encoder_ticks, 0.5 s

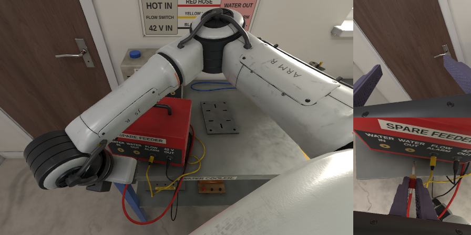R joints 98 3 -106 108 -98 92 143, 382 -22 932, 27 -27 -93, -63 -78 4, 13. L joints 79 70 -11 137 -108 90 28, 424 291 1395, 98 -13 -15, -17 -93 -31, 128. Torso joints 395. Base. Head -29 46. Camera 141 -39 1365, 61 -34 -72, -48 -87 0
3162,2082,847,3272,929,3097,3675,13,2945,2850,1926,3608,821,3074,2368,128,395,0,0,2048,1718,2572

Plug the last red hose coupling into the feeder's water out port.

3148,2087,835,3250,893,3068,3664,0,2944,2850,1927,3608,822,3072,2367,128,395,0,0,2048,1718,2572
